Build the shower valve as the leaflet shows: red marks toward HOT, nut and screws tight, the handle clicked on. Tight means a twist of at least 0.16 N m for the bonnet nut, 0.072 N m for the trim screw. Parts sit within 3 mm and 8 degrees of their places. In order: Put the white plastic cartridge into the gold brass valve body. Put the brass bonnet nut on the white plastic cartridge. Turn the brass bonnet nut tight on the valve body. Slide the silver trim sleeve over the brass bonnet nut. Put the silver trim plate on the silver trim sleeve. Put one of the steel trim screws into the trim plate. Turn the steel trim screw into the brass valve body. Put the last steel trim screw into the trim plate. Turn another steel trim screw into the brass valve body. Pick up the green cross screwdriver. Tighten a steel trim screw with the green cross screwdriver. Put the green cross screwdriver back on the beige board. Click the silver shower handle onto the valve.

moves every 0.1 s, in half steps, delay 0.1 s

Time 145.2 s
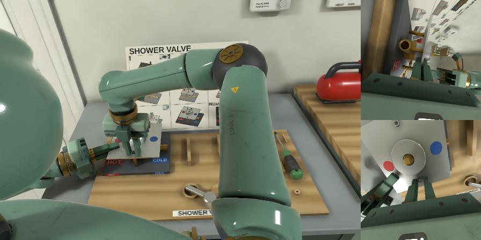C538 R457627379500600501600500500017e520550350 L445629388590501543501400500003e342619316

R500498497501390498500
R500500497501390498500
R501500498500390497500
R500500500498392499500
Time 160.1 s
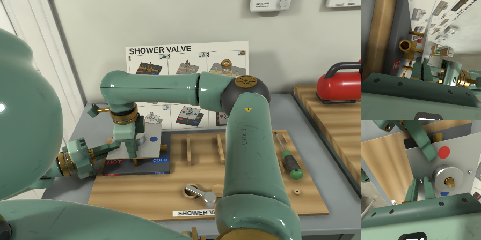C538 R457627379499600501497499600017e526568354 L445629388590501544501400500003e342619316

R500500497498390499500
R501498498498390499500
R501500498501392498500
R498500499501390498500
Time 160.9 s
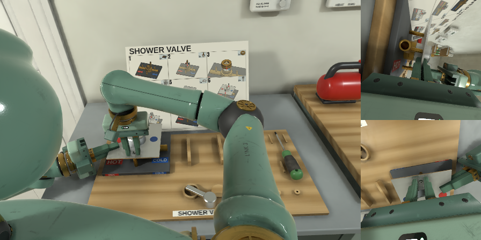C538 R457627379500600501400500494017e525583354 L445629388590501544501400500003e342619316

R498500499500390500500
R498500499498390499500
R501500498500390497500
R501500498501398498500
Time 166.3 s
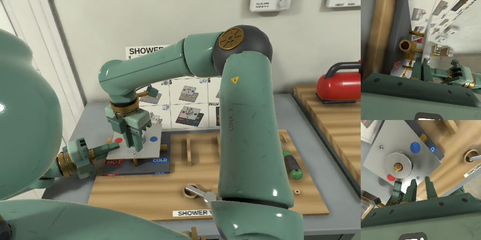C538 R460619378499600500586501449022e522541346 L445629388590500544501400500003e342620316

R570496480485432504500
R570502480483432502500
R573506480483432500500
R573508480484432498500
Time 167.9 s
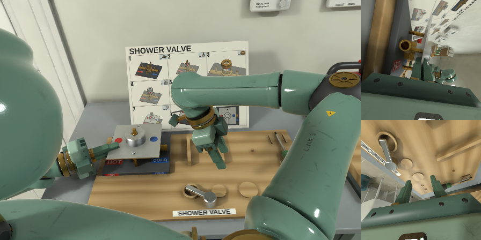C538 R522623367541591493518500598048e561559336 L445629388590501544501400500003e342620316

R572506494501434486500
R570506493502434484500
R570506493505432484500
R568506494508432486500
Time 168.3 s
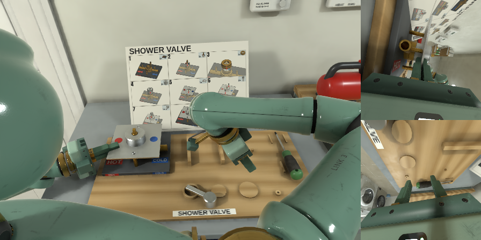C538 R537624366549586516469500595048e574568325 L445629388590501544501400500003e342620316

R566506492508434489500
R566506492508434489500
R565504494510434490500
R562504494513432492500
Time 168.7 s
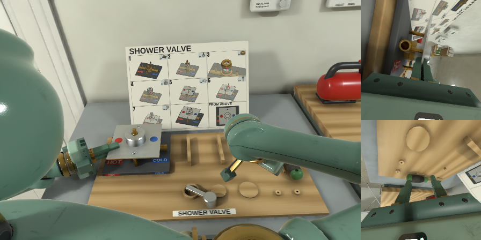C538 R549626365543581540433500574048e588578300 L445629388590501544501400500003e342620316

R560506493515432494500
R557510491514430495500
R553514490514432498500e481492370
R544518491513446500500e482494408
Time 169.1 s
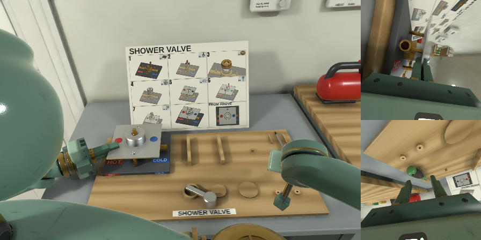C538 R564628364520574565404501528048e591575267 L445629388590501544501400500003e342620316

R534520495512464501500
R520516497506480502500
hold
hold
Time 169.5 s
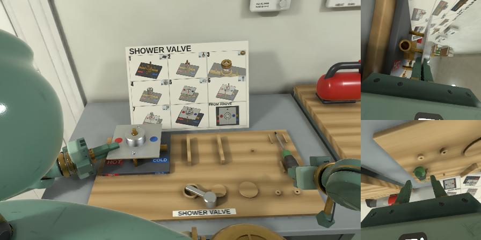C538 R571631363500568573400501500048e588574255 L445629388590501544501400500003e342620316

hold
R501508508502500501500
R501516518
R499526527502500501500
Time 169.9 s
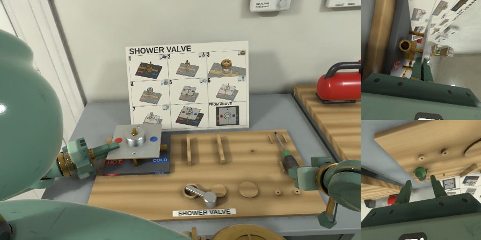C538 R571631363500568573400500499048e588574255 L445629388590501544501400500003e342620316

R499530532502500501500
R500528530
R499522524
R500516517
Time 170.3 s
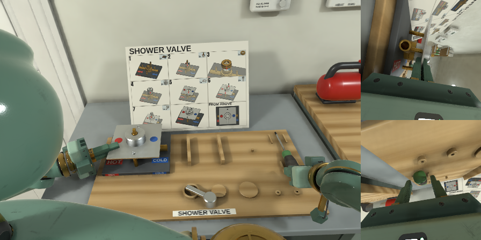C538 R571638370499568574400499499048e590576263 L445629388590501544501400500003e342620316

R500510510
R502504504
hold
hold
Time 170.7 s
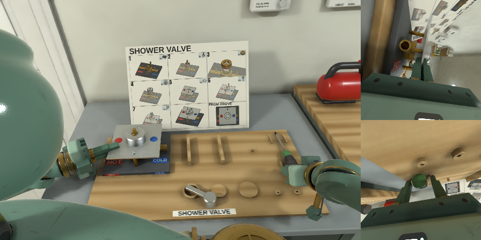C538 R571640372499568574400499499048e591577267 L445629388590501544501400500003e342620316

R498498499500500500460
R498498499500500500460
R500500500500500500466
hold
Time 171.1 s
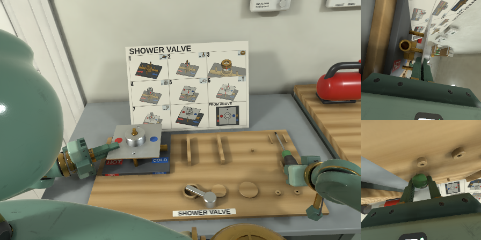C538 R571640372499568574400499499032e591577267 L445629388590501544501400500003e342620316

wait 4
R502500497
hold
hold
hold
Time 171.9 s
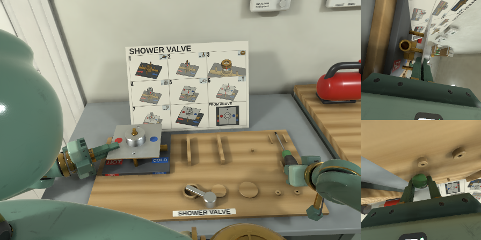C538 R571640372499567574400499499032e591577267 L445629388590501544501400500003e342620316

R501474498
R498444499
R486418502493508500500
R470408503486518502500e502500517
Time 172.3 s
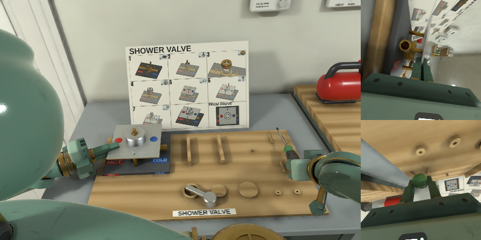C538 R571633372499568573400499500032e591576265 L445629388590501544501400500003e342620316

R449410504482524501500e504504548
R432420506480526503500
R417438510479526501500
R409444514479526504500
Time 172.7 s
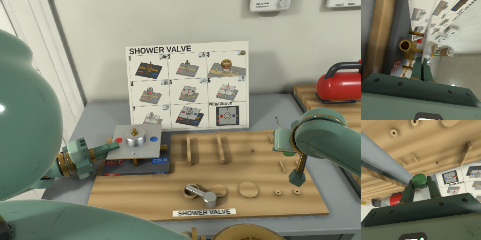C538 R560616373510578562401499517032e591576274 L445629388590501544501400500003e342620316

R404450517479528504500
R403454519478528506500e461476651
R402456523478528509500
R402454526478530509500
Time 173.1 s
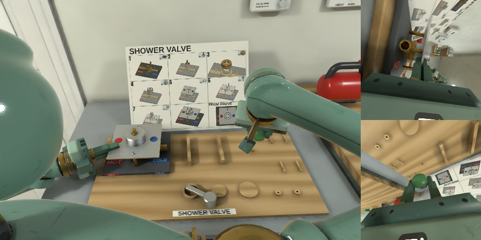C538 R540607376517587545407499536032e587574302 L445629388590501544501400500003e342620316

R403456529479530511500
R405456533479530511500
R409456534479532514500
R409456537480534517500
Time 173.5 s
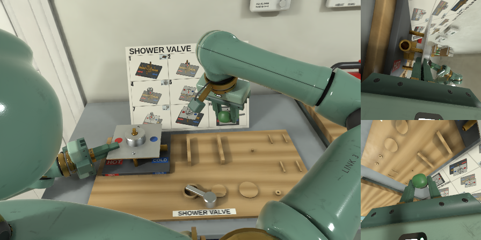C538 R520598383517595526417500556032e572562327 L445629388590501544501400500003e342620316

R410456540480534520500
R409454544480536523500
R412454546481538525500
R417456547482540527500
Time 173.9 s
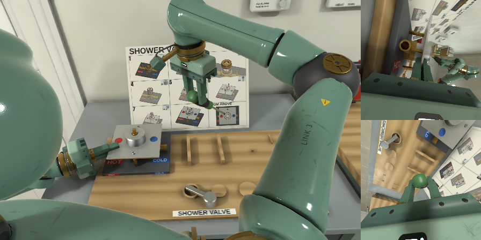C538 R501589391507600506434500575032e553551340 L445629388590501544501400500003e342620316

R422456546483540530500
R431460545484540531500
R437462543487542533500
R444466538490542533500e448512519
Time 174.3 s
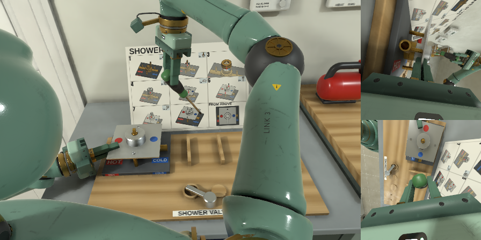C538 R484580401485599493459500591032e533547346 L445629388590501544501400500003e342620316

R449470531492542534500e471524515
R452476527493542535500e493526512
R457484520496542535500e521534509 Le500498503
R462492514499540534500e545548504
